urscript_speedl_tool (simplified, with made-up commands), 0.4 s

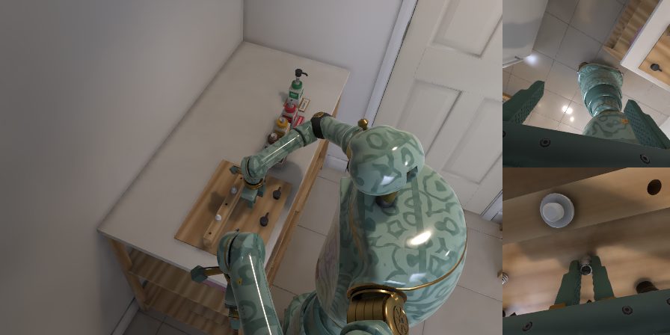R 39 1259 857, 0 100 0, 39 1 92, 16. L 2 884 348, 0 100 0, 15 0 99, 110. Base. Camera 1292, 2 77 63, 100 -3 0

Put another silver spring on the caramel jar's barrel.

right: speedl(in_tool([0.000, 0.001, -0.131, 0.00, 0.00, 0.00]), a=5)
right: rq_move(228)
left: speedl(in_tool([0.000, 0.000, 0.000, 0.00, 0.00, 0.00]), a=5)
left: rq_move(0)
set_base([0.000, 0.000, 0.000])
